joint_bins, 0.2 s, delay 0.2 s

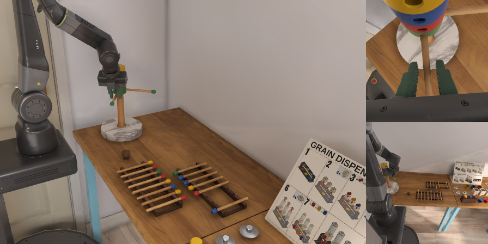R joints -5 12 113 28 43 -70, 401 42 216, 22 34 -92, 83 -56 0, 26. Torso joints 484. Camera -113 -1327 800, 48 76 -44, 85 -52 2

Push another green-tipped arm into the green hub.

144 120 123 124 143 127 59 128
